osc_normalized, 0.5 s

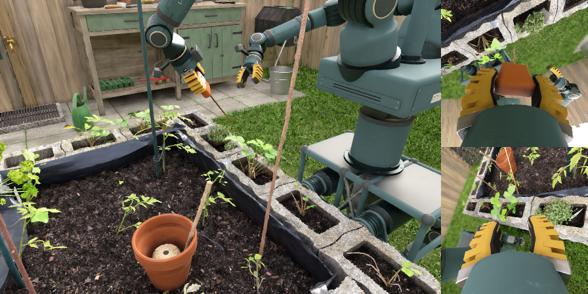R 442 264 338, -55 61 -57, 84 37 -41, 45. L 337 529 405, 6 -60 -80, 84 -40 37, 54. Camera -471 940 672, 75 -45 -48, -52 -86 0

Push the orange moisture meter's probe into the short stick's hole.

[0.012, -0.023, 0.016, 0.000, 0.000, 0.000, 0.00, -0.302, 0.335, 0.040, 0.293, 0.184, 0.459, -0.01]
